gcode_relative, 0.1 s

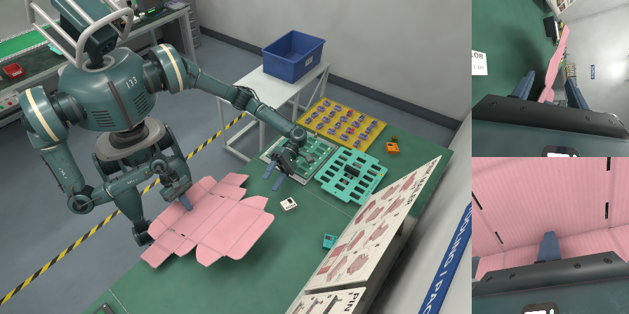R 353 62 804, 52 14 -84, 26 -96 1, 0. L 518 327 936, 37 -90 -24, -33 -36 87, 60. Base. Camera 991 -72 1755, -58 33 -74, 55 84 -6

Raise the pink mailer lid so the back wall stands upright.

T2 G91 G1 X7.7 Y-10.4 Z-4.8 A-3.8 B-1.5 C-2.5 S40.4
